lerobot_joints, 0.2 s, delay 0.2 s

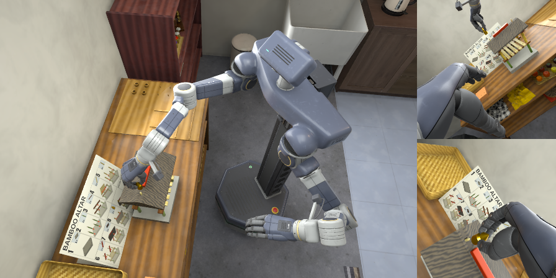R joints -11 99 -73 36 56 -81 46, 672 68 370, -1 1 -100, 100 -2 -1, 9, tips 15 33 124, 24 58 125, 7 58 125, -10 43 56, -22 42 51. L joints 100 70 -38 101 113 -104 -31, 313 411 394, 19 -15 -97, -77 60 -24, 96, tips 15 12 123, 21 -106 124, 4 -106 125, -13 -107 122, -28 -104 102. Torso joints 625. Base. Camera 590 567 1374, -21 -49 -85, -92 39 0
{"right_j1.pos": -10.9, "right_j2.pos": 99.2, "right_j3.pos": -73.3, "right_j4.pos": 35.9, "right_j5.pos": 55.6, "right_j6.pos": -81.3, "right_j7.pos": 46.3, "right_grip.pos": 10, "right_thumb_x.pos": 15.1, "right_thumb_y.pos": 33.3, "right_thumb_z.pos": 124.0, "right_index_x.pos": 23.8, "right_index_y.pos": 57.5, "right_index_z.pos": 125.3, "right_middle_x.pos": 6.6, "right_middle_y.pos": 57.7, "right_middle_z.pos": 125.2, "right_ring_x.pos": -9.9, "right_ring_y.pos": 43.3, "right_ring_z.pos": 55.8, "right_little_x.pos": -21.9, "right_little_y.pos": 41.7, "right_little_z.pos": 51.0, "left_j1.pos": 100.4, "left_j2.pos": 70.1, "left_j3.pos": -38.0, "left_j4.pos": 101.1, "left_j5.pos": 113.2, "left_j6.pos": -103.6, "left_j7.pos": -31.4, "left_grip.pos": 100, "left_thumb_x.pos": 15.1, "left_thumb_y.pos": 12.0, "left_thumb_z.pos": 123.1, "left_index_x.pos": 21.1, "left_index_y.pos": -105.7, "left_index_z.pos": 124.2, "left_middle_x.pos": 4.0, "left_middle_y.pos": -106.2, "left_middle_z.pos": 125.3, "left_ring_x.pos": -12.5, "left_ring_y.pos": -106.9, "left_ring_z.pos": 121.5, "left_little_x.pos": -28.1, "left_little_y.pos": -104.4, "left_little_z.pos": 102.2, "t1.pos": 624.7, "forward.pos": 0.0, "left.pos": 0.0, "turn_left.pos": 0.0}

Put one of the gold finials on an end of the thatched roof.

{"right_j1.pos": -12.0, "right_j2.pos": 97.7, "right_j3.pos": -73.5, "right_j4.pos": 34.4, "right_j5.pos": 54.7, "right_j6.pos": -78.8, "right_j7.pos": 45.8, "right_grip.pos": 0, "right_thumb_x.pos": 16.0, "right_thumb_y.pos": 39.6, "right_thumb_z.pos": 122.3, "right_index_x.pos": 23.0, "right_index_y.pos": 53.6, "right_index_z.pos": 123.6, "right_middle_x.pos": 6.4, "right_middle_y.pos": 54.0, "right_middle_z.pos": 123.5, "right_ring_x.pos": -10.1, "right_ring_y.pos": 42.7, "right_ring_z.pos": 56.0, "right_little_x.pos": -21.5, "right_little_y.pos": 41.7, "right_little_z.pos": 51.0, "left_j1.pos": 100.4, "left_j2.pos": 70.1, "left_j3.pos": -37.9, "left_j4.pos": 101.1, "left_j5.pos": 113.2, "left_j6.pos": -103.6, "left_j7.pos": -31.4, "left_grip.pos": 100, "left_thumb_x.pos": 15.1, "left_thumb_y.pos": 12.0, "left_thumb_z.pos": 123.1, "left_index_x.pos": 21.1, "left_index_y.pos": -105.7, "left_index_z.pos": 124.2, "left_middle_x.pos": 4.0, "left_middle_y.pos": -106.2, "left_middle_z.pos": 125.3, "left_ring_x.pos": -12.5, "left_ring_y.pos": -106.9, "left_ring_z.pos": 121.5, "left_little_x.pos": -28.1, "left_little_y.pos": -104.4, "left_little_z.pos": 102.2, "t1.pos": 624.7, "forward.pos": 0.0, "left.pos": 0.0, "turn_left.pos": 0.0}
